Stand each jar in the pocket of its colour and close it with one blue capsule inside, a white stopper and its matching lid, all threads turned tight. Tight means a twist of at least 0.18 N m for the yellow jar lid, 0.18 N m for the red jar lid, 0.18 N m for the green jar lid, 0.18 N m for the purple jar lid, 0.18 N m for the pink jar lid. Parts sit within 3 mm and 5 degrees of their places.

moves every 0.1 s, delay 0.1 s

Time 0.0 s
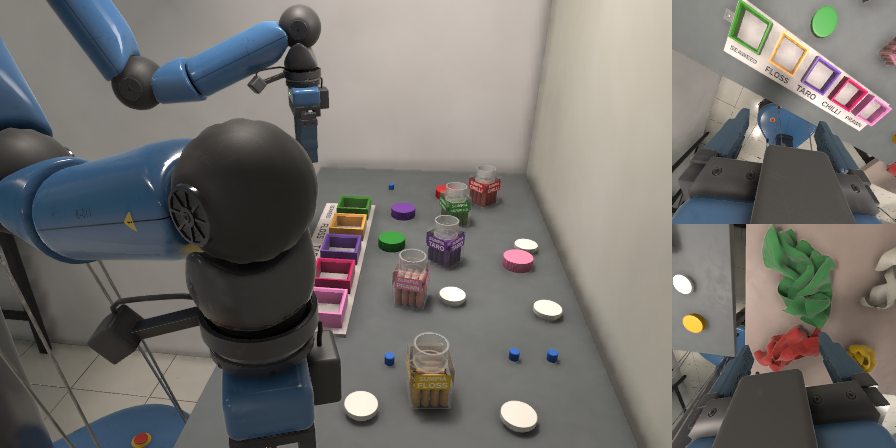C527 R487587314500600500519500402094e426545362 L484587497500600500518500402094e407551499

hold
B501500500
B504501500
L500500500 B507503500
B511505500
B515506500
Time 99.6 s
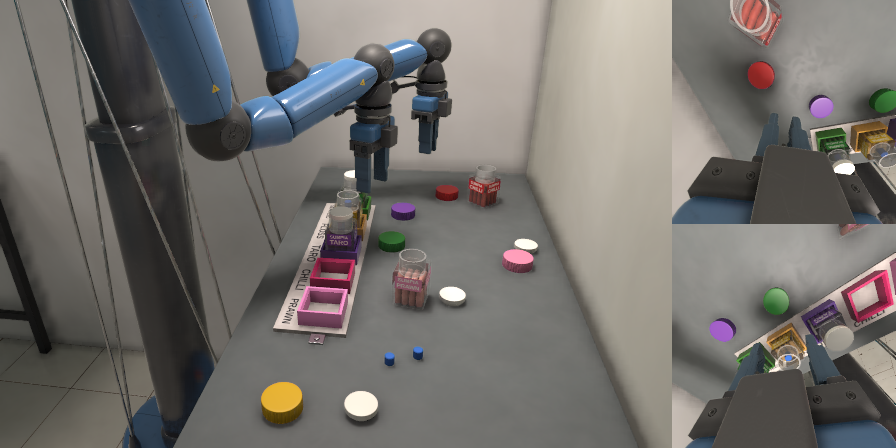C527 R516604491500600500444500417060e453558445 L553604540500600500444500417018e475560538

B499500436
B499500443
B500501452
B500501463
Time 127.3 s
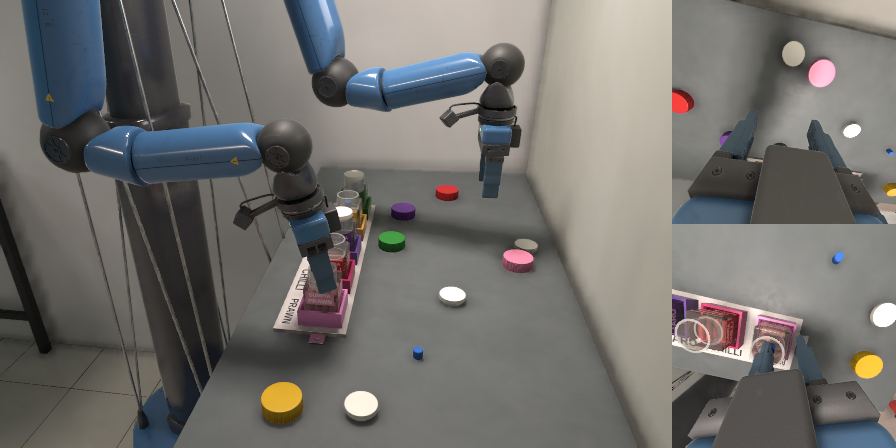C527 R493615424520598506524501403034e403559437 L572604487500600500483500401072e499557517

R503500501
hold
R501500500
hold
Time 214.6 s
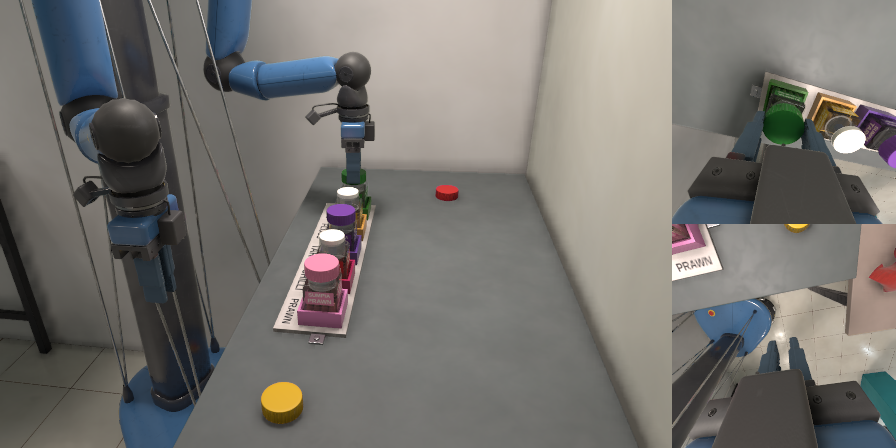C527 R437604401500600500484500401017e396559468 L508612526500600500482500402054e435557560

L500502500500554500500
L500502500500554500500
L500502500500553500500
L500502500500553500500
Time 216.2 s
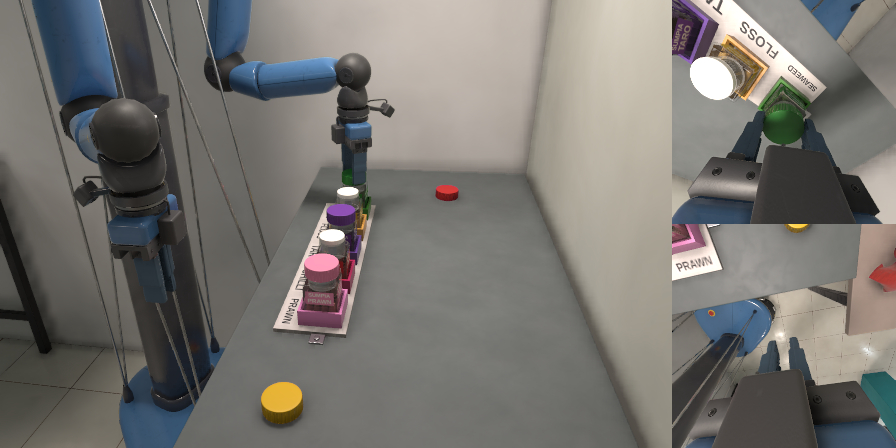C527 R437604401500600500484500401017e396559468 L508613526500600500470500595054e436557560

L500502500500511500500
L500500500500500500500
hold
hold
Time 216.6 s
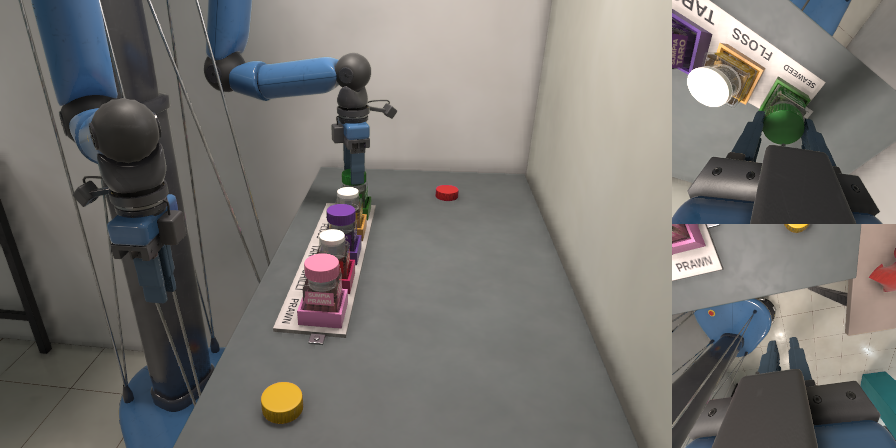C527 R437604401500600500484500401017e396559468 L508613526500600500478500597054e435557560

hold
hold
L500500500500500500512
hold
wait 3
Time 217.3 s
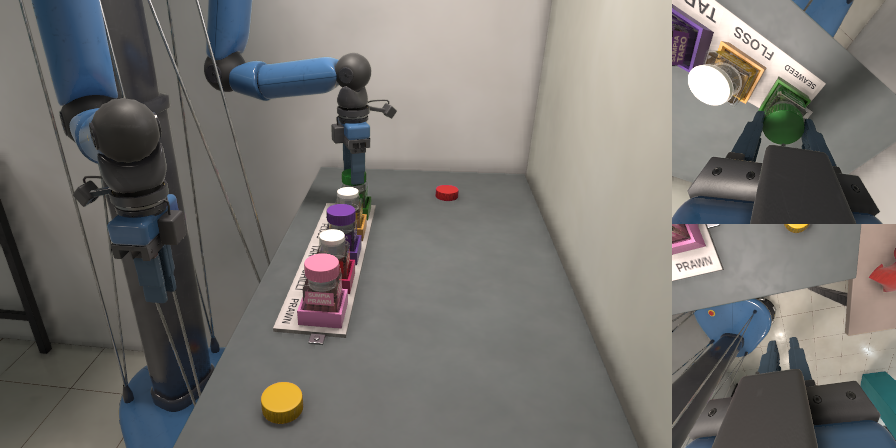C527 R437604401500600500484500401017e396559468 L508613526500600500477500597061e435557560

hold
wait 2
L500491500
L503483501500499500508
L515484507500494500500
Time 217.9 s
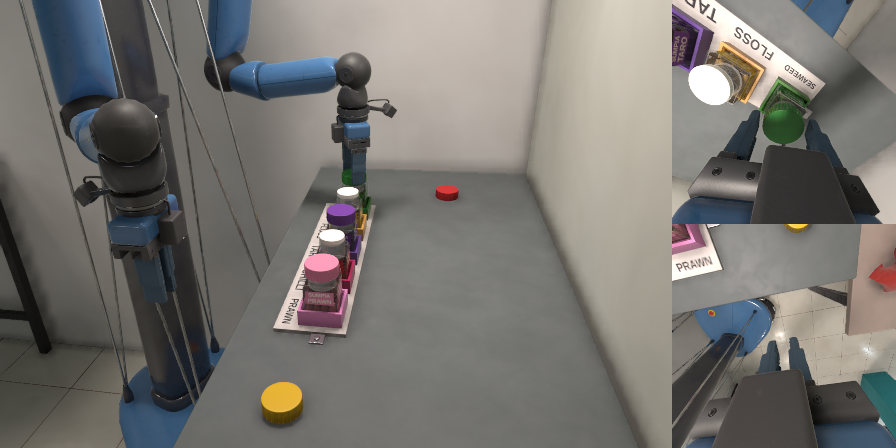C527 R437604401500600500484500401017e396559468 L508611526500600500477500597066e436557560

L529490514500489500500
L540495518500484500500
L545499520500481500500
L546501522500480500500
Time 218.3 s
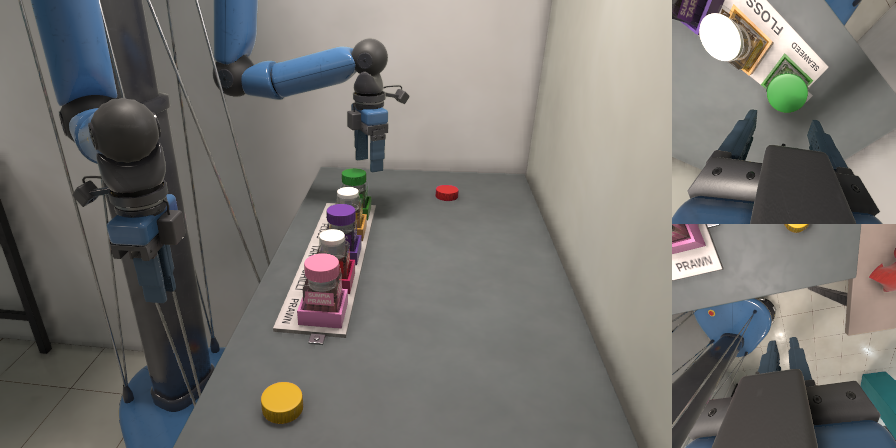C527 R437604401500600500484500401017e396559468 L519606531500600500462500592074e444559554

L546503522500479500500
L546505521501479499500
L546508521501479499500
L545511521500479500500
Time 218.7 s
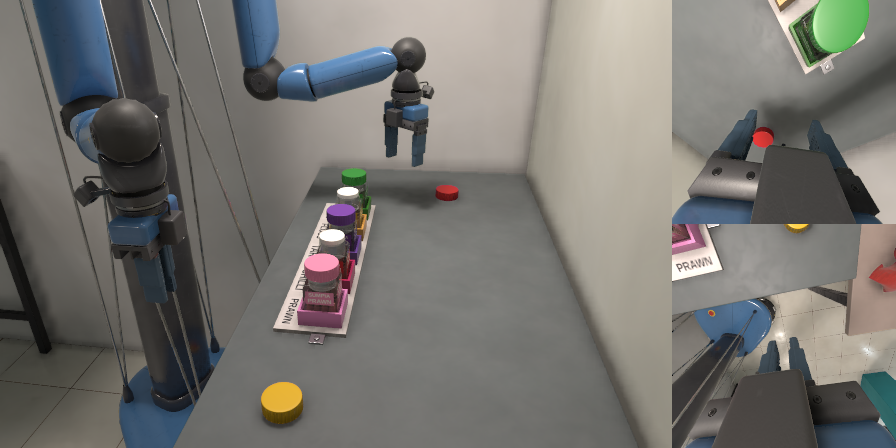C527 R437604401500600500484500401017e396559468 L540608540500600500435500576074e461560549

L543515520500479500500
L540519518501479499500
L534523516501480499500
L524525511500483499500
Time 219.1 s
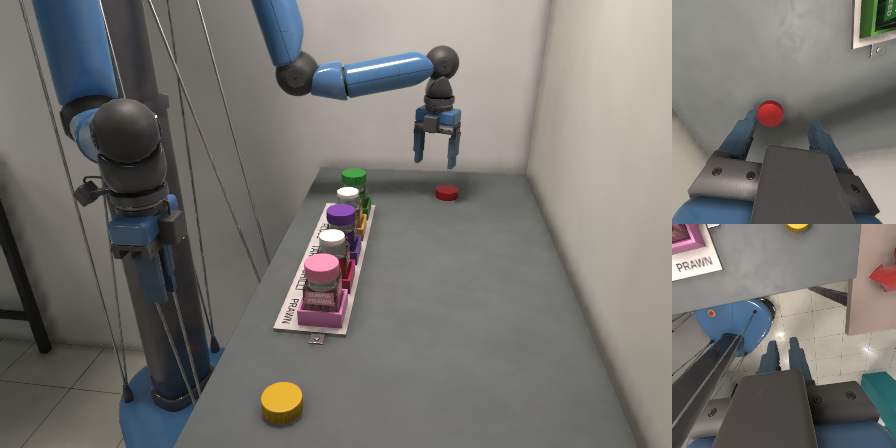C527 R437604401500600500484500401017e396559468 L559614548500600500414500551074e479558549

L514524506500487499500
L506519502500493499500
L501514500
L499508500
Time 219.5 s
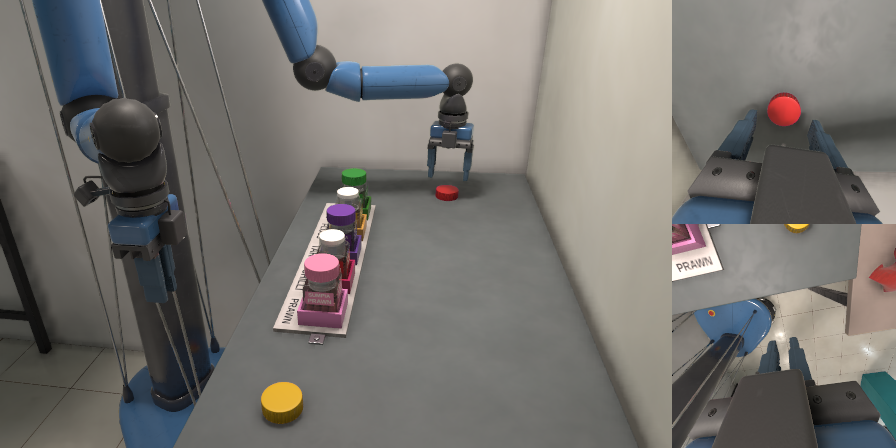C527 R437604401500600500484500401017e396559468 L567625551500600500406500533074e487555550

L499503500501500500500
hold
L500500499500500500500
hold
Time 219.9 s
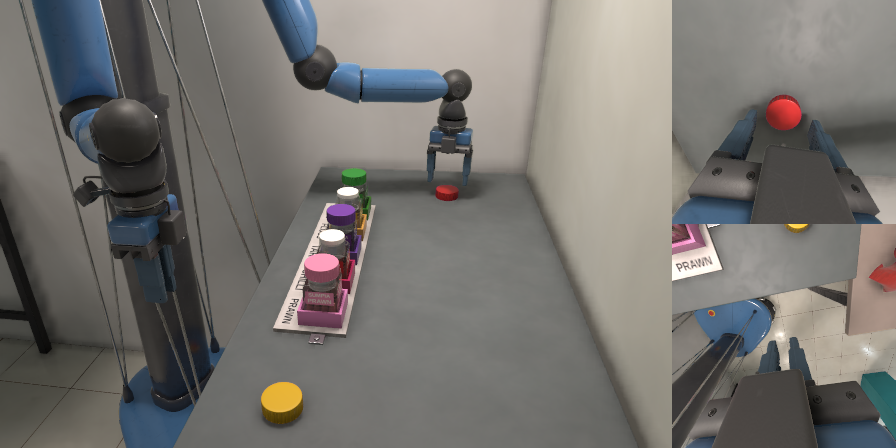C527 R437604401500600500484500401017e396559468 L566627551500600500406500533074e488555550

hold
L500506500
L500513499
L500516499
L500515500500500500466
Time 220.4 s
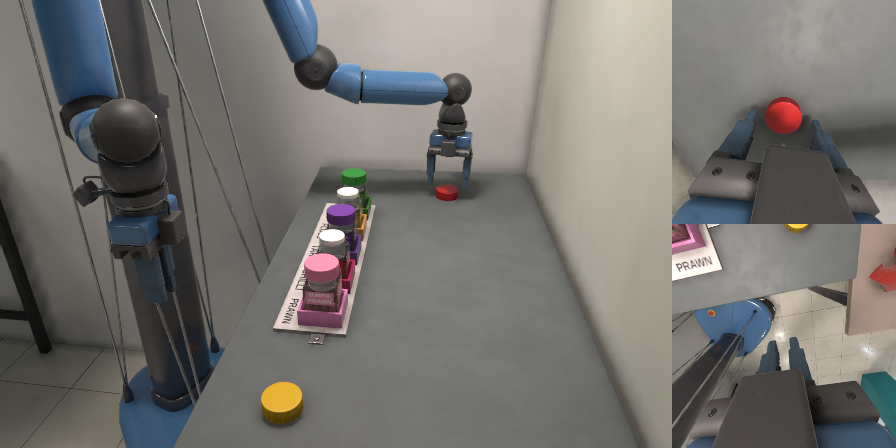C527 R437604401500600500484500401017e396559468 L567630551500600500406500533074e488555550

L500510500
L500505500
L499502500
hold
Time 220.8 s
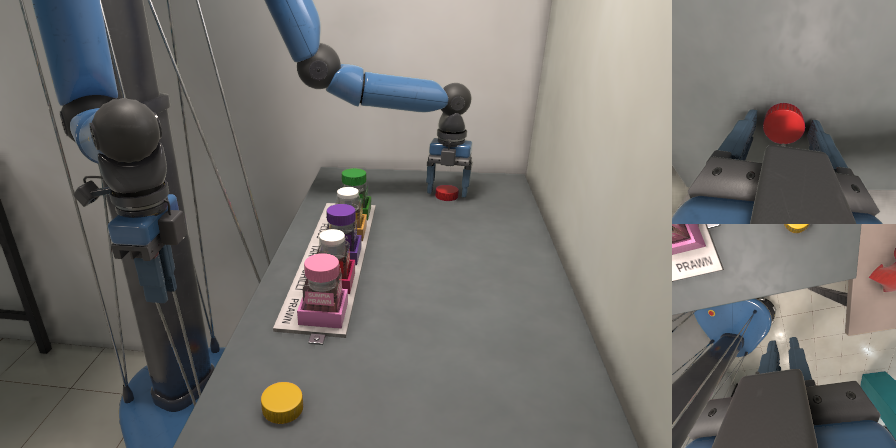C527 R437604401500600500484500401017e396559468 L567634551500600500406500533074e489555550

L500500500
hold
hold
hold
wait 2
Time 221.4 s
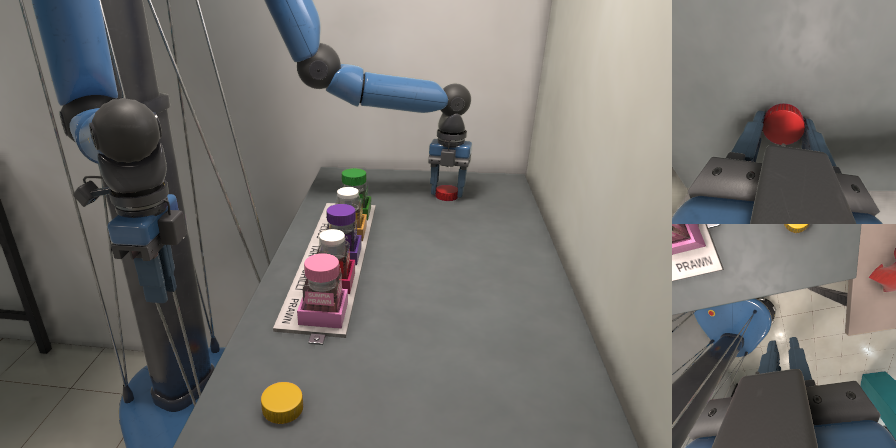C527 R437604401500600500484500401017e396559468 L567635551500600500406500533054e489555550

L500496500
L499490499500498500500
L496480496500491500500
L493470490500482500500
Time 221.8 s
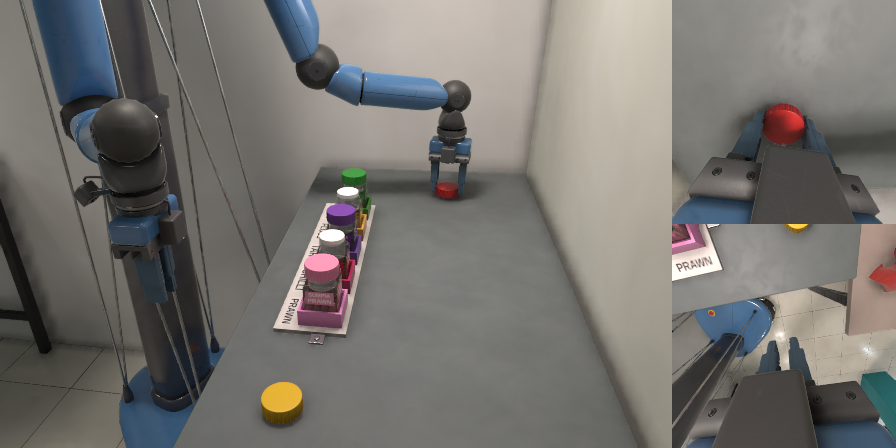C527 R437604401500600500484500401017e396559468 L566632551500600500405500530054e489555550

L487466481500472500500
L481468473500466501500
L478473467499464501500
L477477465499463500500
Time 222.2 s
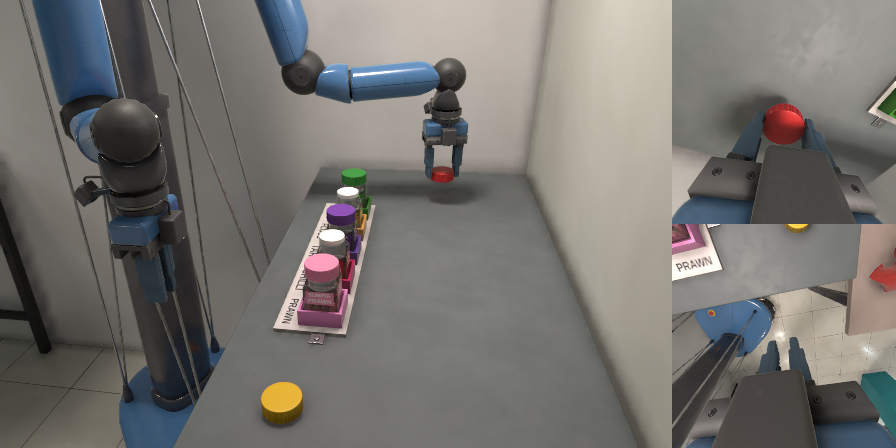C527 R437604401500600500484500401017e396559468 L560617542500600500401501487054e481557548

L475481463500463500500
L474483462500463501500
L474486461499463501500
L474488461499463500500
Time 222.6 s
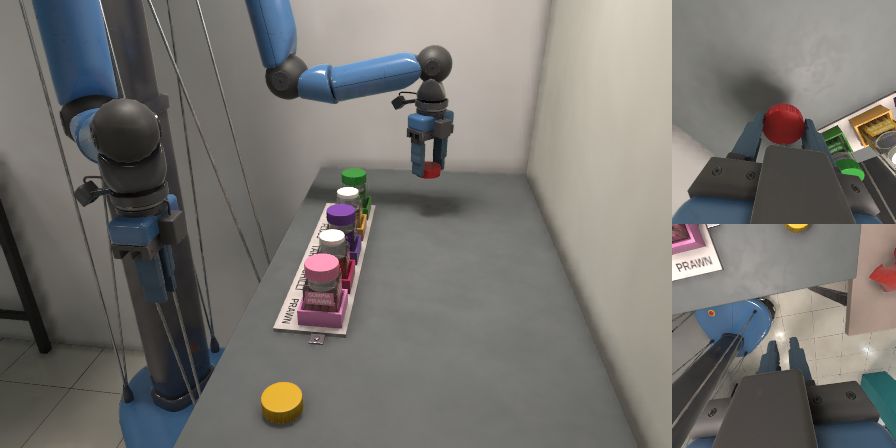C527 R437604401500600500484500401017e396559468 L548609526501600501423501436054e472559546

L473490461499463500500
L473491460499463501500
L473492459499463501500
L473493460500464501500
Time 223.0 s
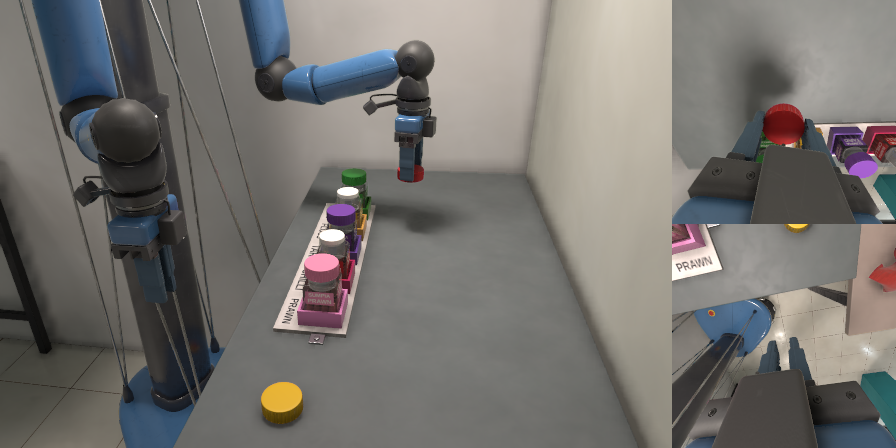C527 R437604401500600500484500401017e396559468 L536605509501600500469500405054e466560545

L473495460500463500500
L473496459499463500500
L473497459499463500500
L473498459499463501500
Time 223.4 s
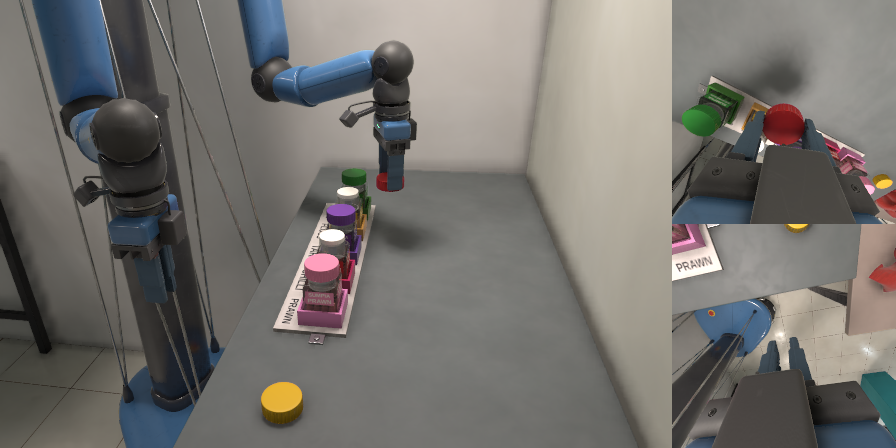C527 R437604401500600500484500401017e396559468 L524602492501600500524500403054e465560544

L473499459499463501500
L473499459499463500500
L473500459499463500500
L473501459499464500500
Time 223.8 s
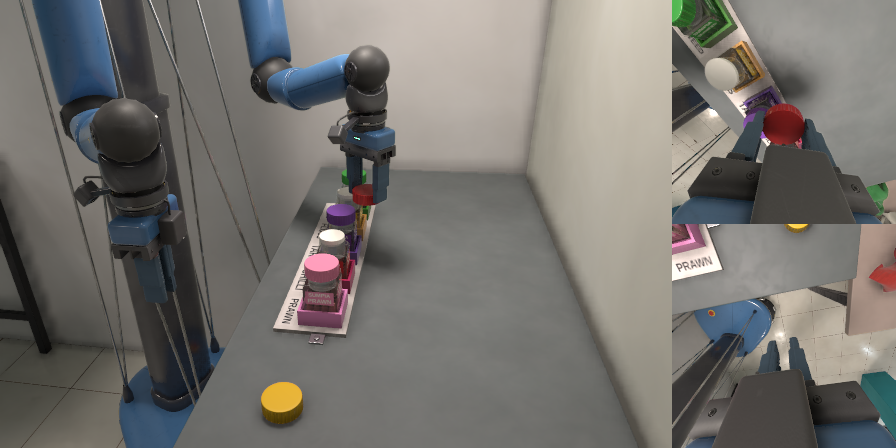C527 R437604401500600500484500401017e396559468 L511602475501600500572500430054e465560539

L474502460500464501500
L476502464500464501500
L480503470499469500500
L484505477499476500500
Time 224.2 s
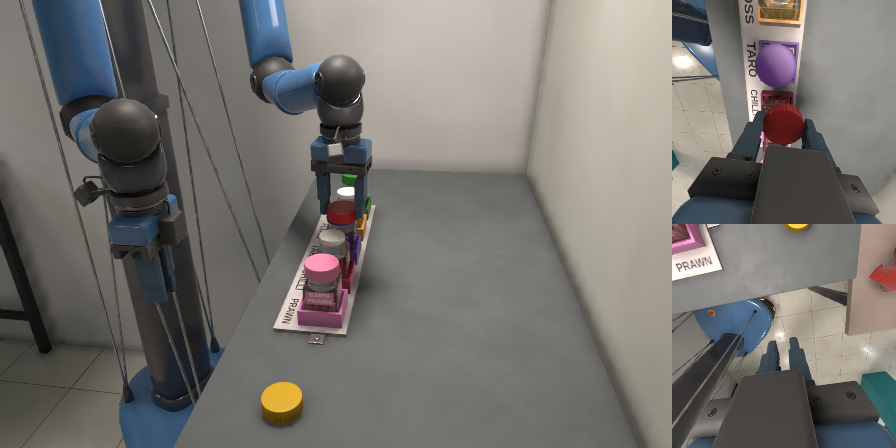C527 R437604401500600500484500401017e396559468 L500603459500600501597500477054e467558531

L491508487499487500500
L497510496500496500500
L500507500
L501503500
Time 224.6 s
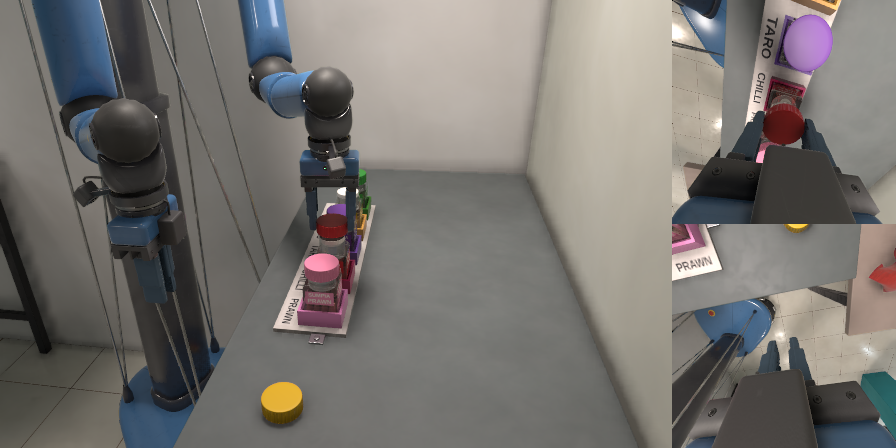C527 R437604401500600500484500401017e396559468 L496606454500600500600500494054e466557527

hold
L500500500
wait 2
L499503501
L499506501
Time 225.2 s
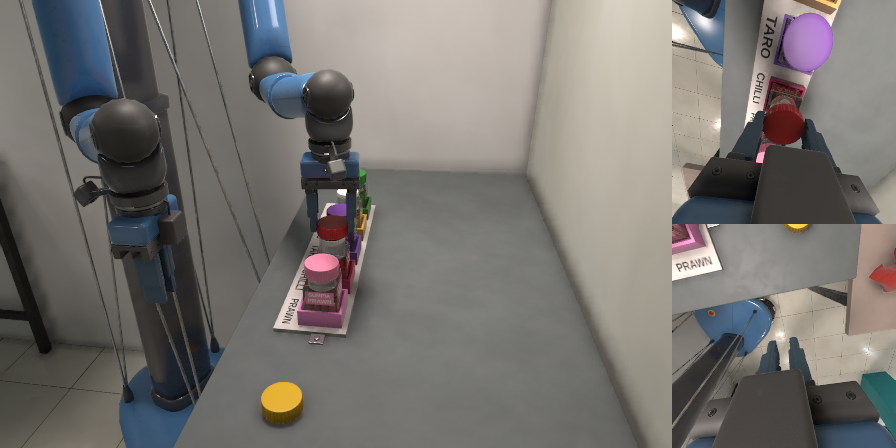C527 R437604401500600500484500401017e396559468 L496607454500600500600500493054e466557527

L499508501
L500508500
L500507500
L500506500
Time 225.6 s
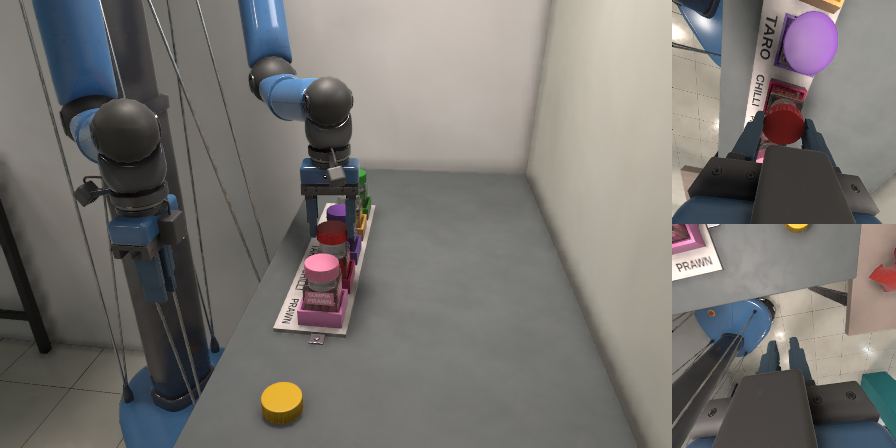C527 R437604401500600500484500401017e396559468 L496610454500600500600500493054e466557528

hold
hold
L500501500500515500500
L500501500500532500500
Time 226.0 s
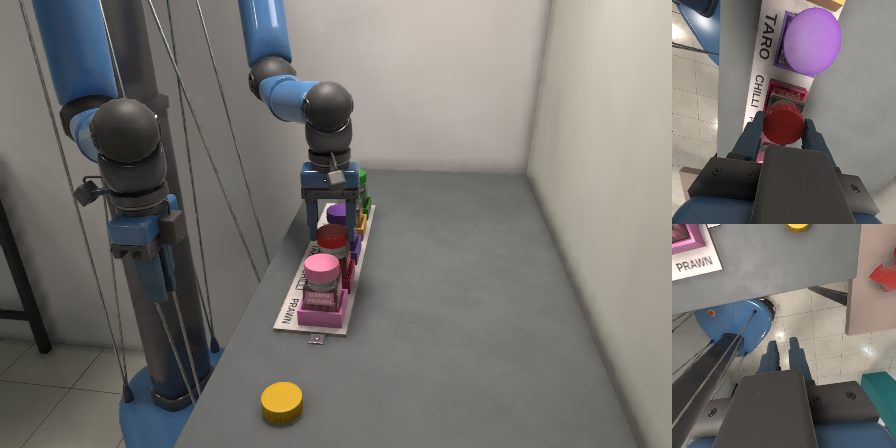C527 R437604401500600500484500401017e396559468 L496611454500600500600500493054e466557528

L500501500500543500500
L500501500500548500500
L500501500500551500500
L500501500500552500500
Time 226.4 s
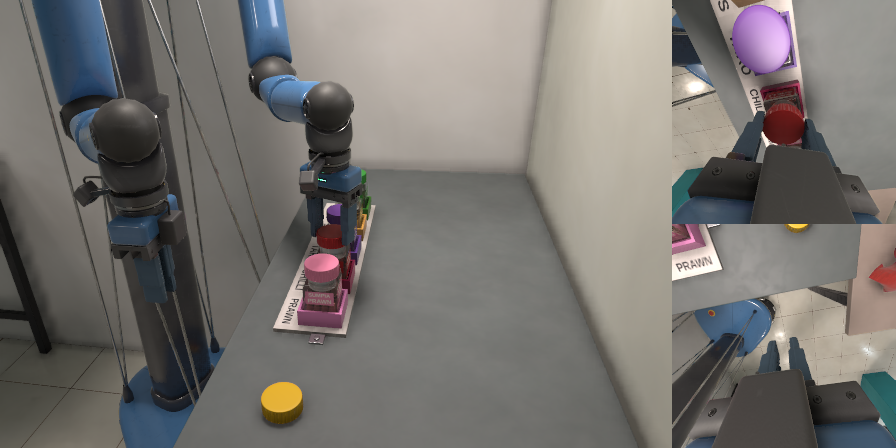C527 R437604401500600500484500401017e396559468 L496612454500600500579500439054e466557528

L500501500500552500500
L500501500500552500500
L500501500500551500500
L500501500500551500500
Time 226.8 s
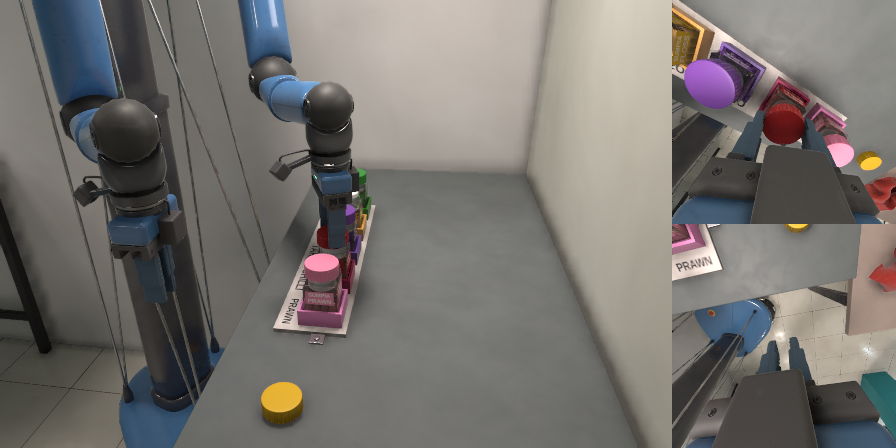C527 R437604401500600500484500401017e396559468 L496612454500600500514500401054e466557528

L500501500500552500500
L500501500500552500500
L500501500500552500500
L500501500500552500500
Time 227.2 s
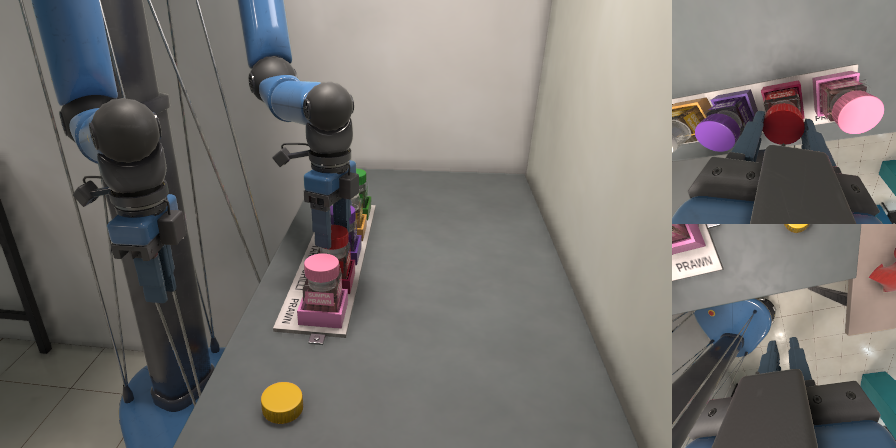C527 R437604401500600500484500401017e396559468 L496612454500600500441500419054e466557528

L500501500500552500500
L500501500500552500500
L500501500500551500500
L500501500500551500500
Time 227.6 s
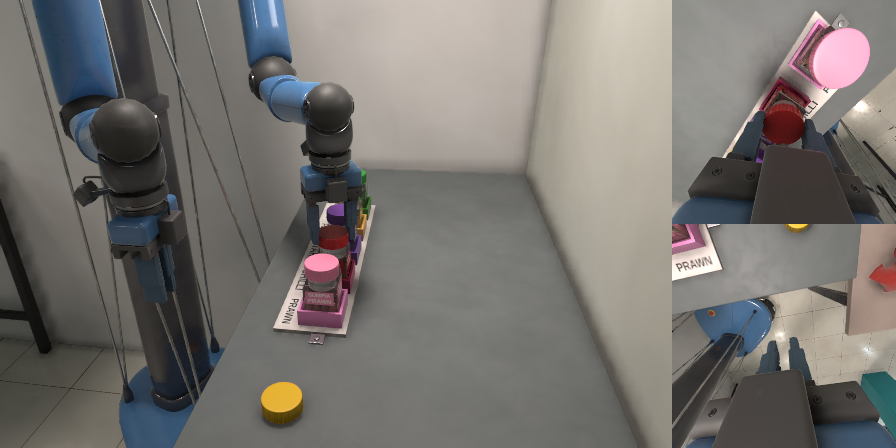C527 R437604401500600500484500401017e396559468 L496612454500600500401500484054e466557528

L500501500500552500500
L500501500500552500500
L500501500500552500500
L500501500500552500500
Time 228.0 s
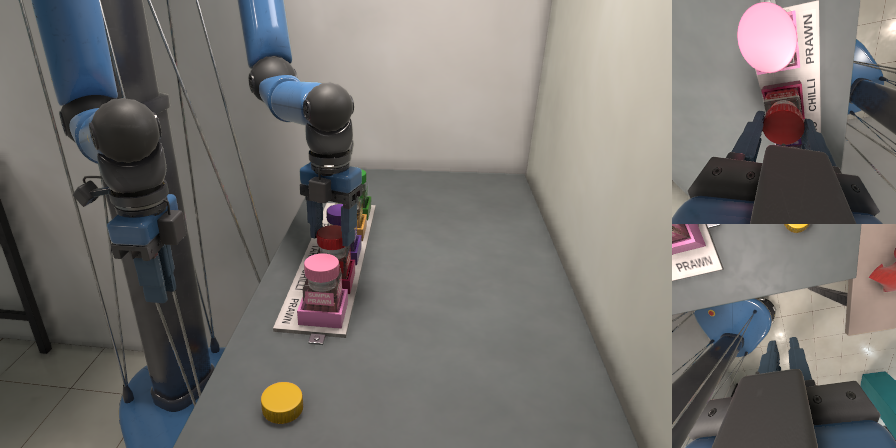C527 R437604401500600500484500401017e396559468 L496612454500600500418500557054e466557528

L500501500500552500500
L500501500500551500500
L500501500500551500500
L500501500500552500500
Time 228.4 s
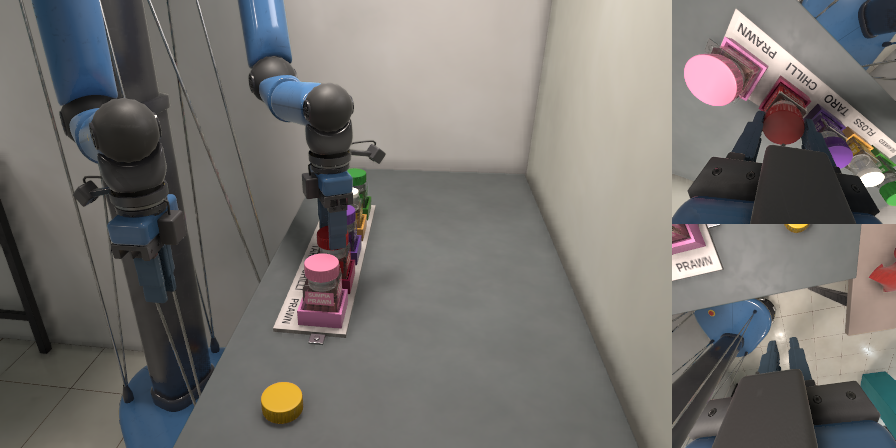C527 R437604401500600500484500401017e396559468 L496612454500600500481500598054e466557528

L500501500500552500500
L500501500500551500500
L500501500500543500500
L500501500500533500510
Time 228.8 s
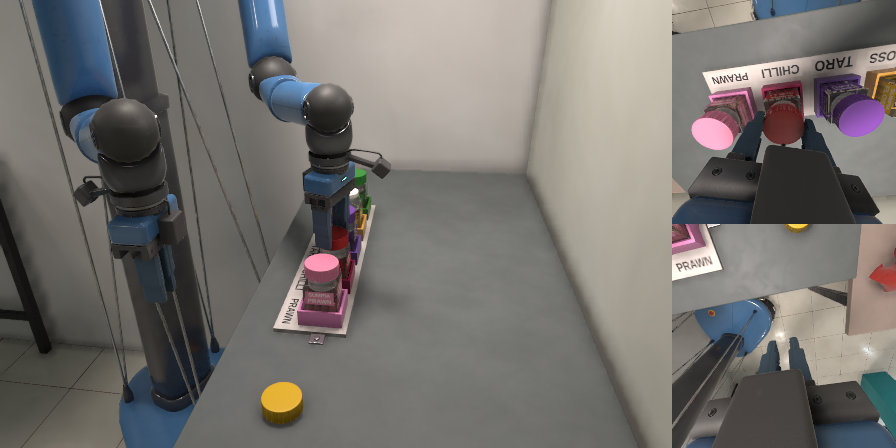C527 R437604401500600500484500401017e396559468 L496612454500600500555500584054e466557528

L500501500500519500500
L500500500500507500500
hold
hold
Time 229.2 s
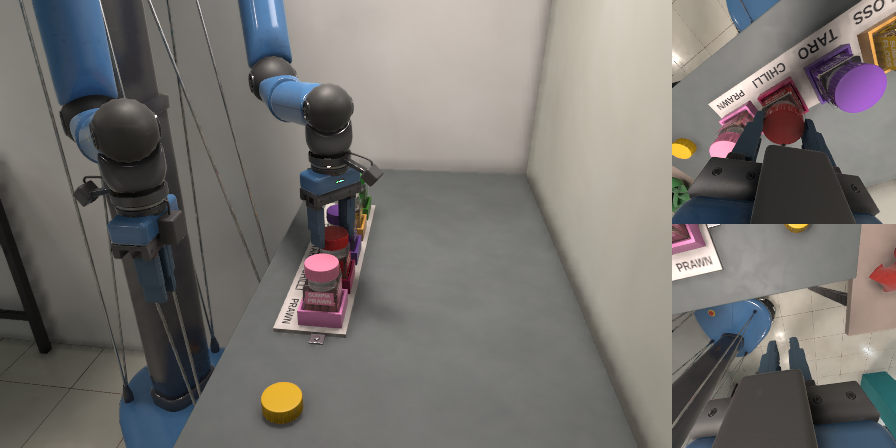C527 R437604401500600500484500401017e396559468 L496612454500600500578500563054e466557528

hold
hold
hold
L500500500500485500500
L500500500500468500500
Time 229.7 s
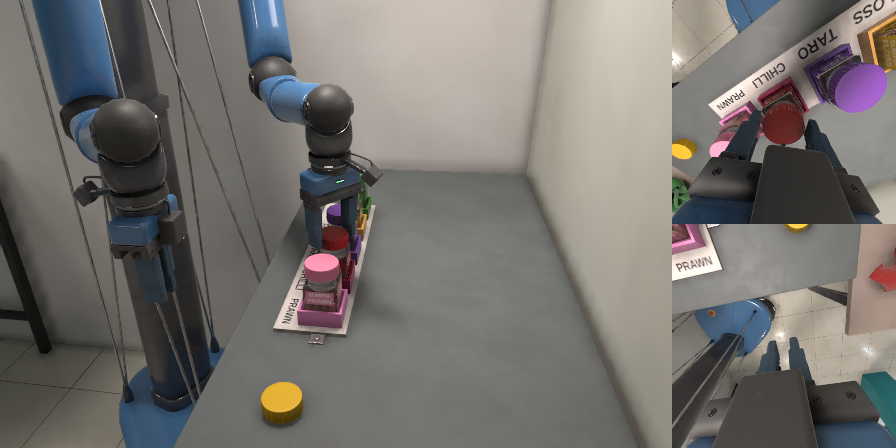C527 R437604401500600500484500401017e396559468 L496612454500600500576500565064e466557528

L500499500500457500500
L500499500500452500500
L500500500500449500500
L500500500500448500500
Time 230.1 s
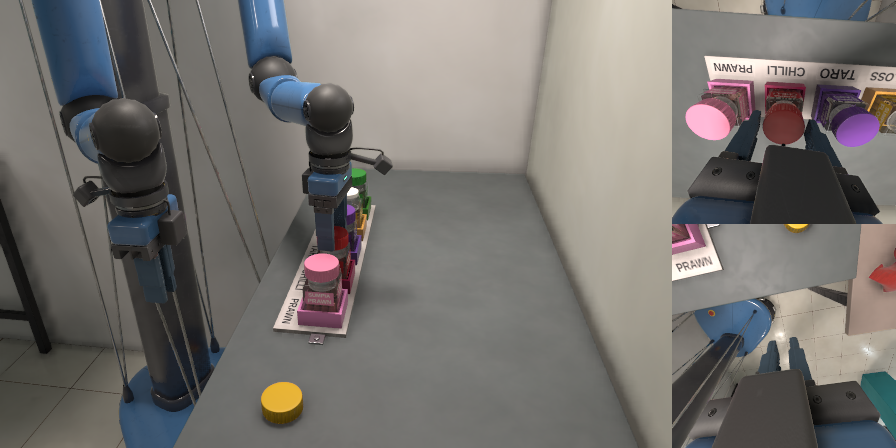C527 R437604401500600500484500401017e396559468 L496612454500600500520500598064e466557528

L500499500500449500500
L500499500500449500500
L500500500500448500500
L500500500500448500500
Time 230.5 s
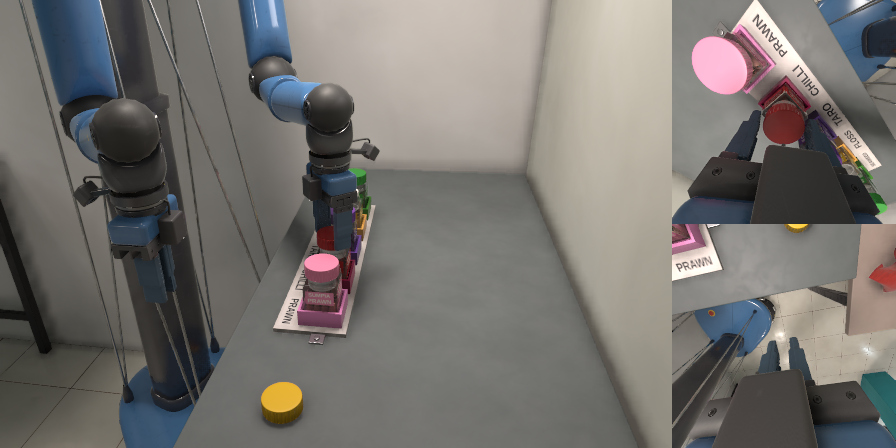C527 R437604401500600500484500401017e396559468 L496612454500600500445500583064e466557528

L500500501500449500500
L500500501500449500500
L500500500500449500500
L500499500500450500500
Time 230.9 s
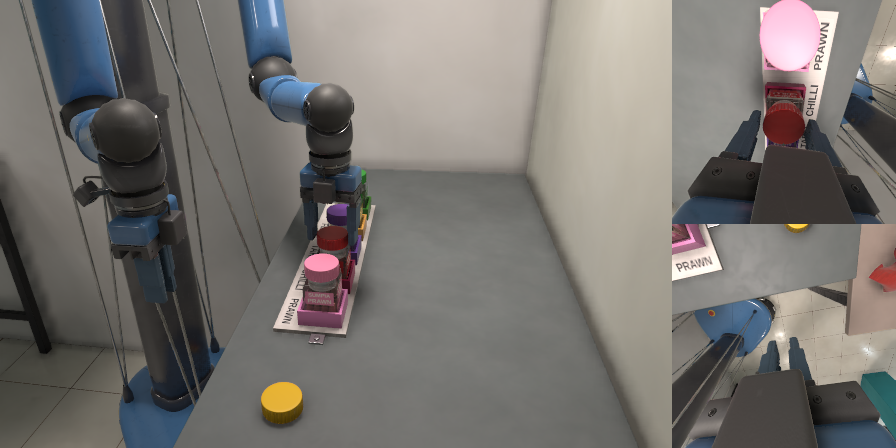C527 R437604401500600500484500401017e396559468 L496612454500600500402500520064e466557528

L500499500500457500500
L500500500500467500500
L500500500500481500500
hold
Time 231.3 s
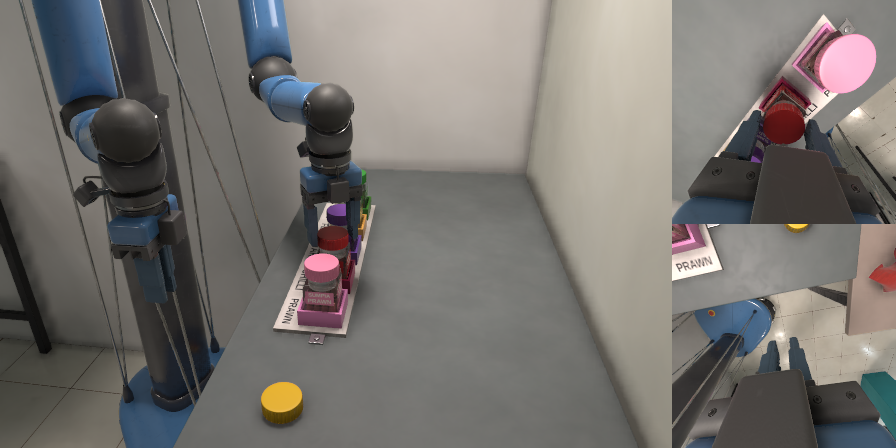C527 R437604401500600500484500401017e396559468 L496612454500600500407500463064e466557528

hold
L500500500500501500476
hold
L499500500500500500500
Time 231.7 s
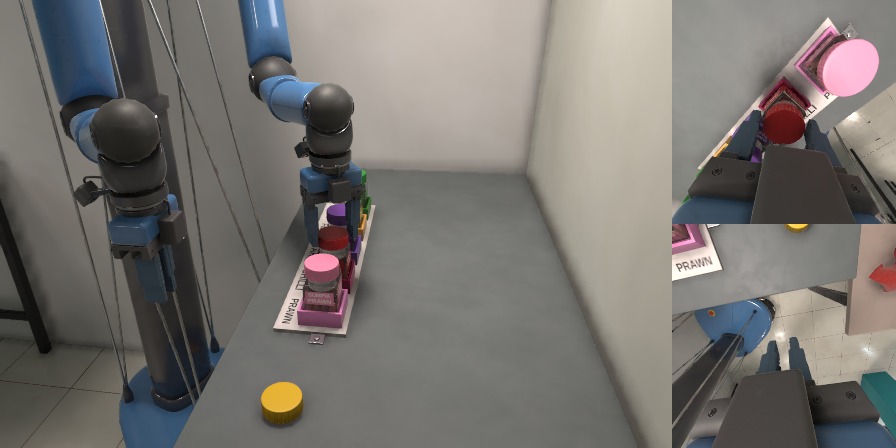C527 R437604401500600500484500401017e396559468 L496612454500600500408500462064e466557528

hold
hold
hold
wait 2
L500500500500515500500
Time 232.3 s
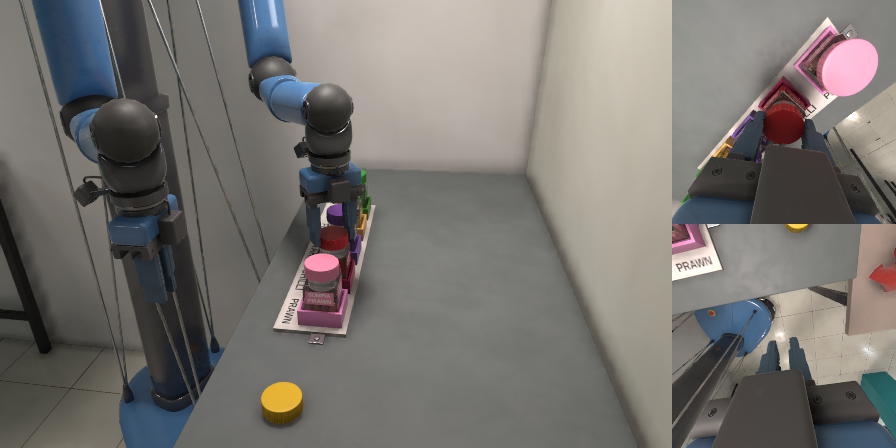C527 R437604401500600500484500401017e396559468 L496612454500600500408500461054e466557528

L500500500500530500500
L500500500500540500500
L501500500500545500500
L501500500500548500500
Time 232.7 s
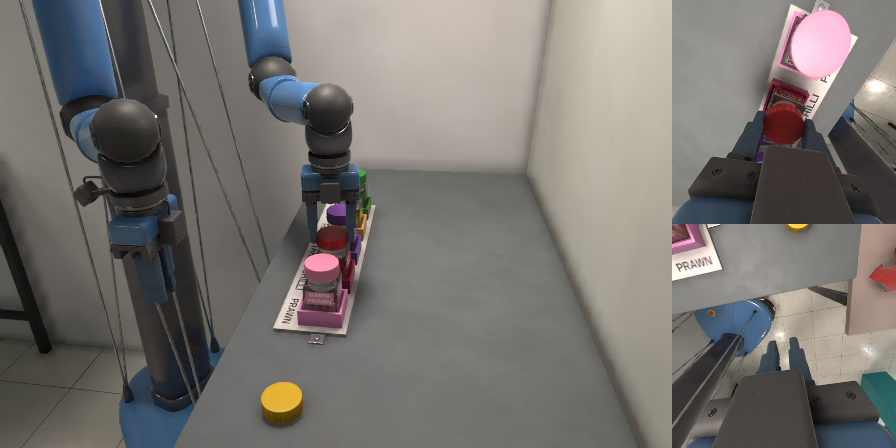C527 R437604401500600500484500401017e396559468 L496612454500600500400500508054e466557528

L500501500500548500500
L500501500500548499500
L500501500500548499500
L501501500500548500500
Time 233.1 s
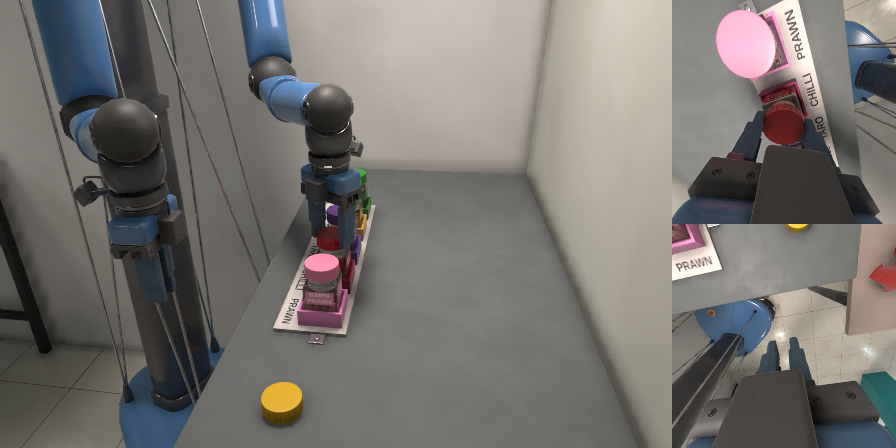C527 R437604401500600500484500401017e396559468 L496612454500600500431500572054e466557528

L501501500500548500500
L500501500500549500500
L500501500500547499500
L500501500500539499500
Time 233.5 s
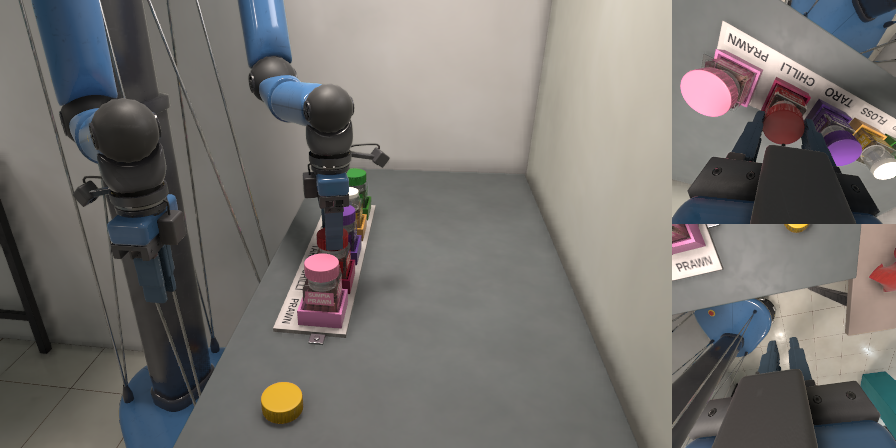C527 R437604401500600500484500401017e396559468 L496613454500600500497500600054e466557528

L501501500500529500500
L501501500500521500500
L501501500500515500500
L500501500500512499500
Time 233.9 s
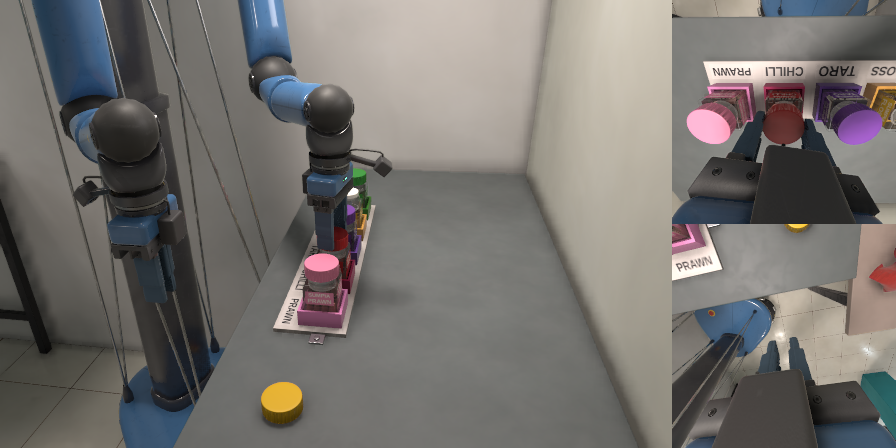C527 R437604401500600500484500401017e396559468 L496613454500600500537500593054e466557528

L500501500500511499500
L501501500500511500500
L501501500500511500500
L501501500500509500500
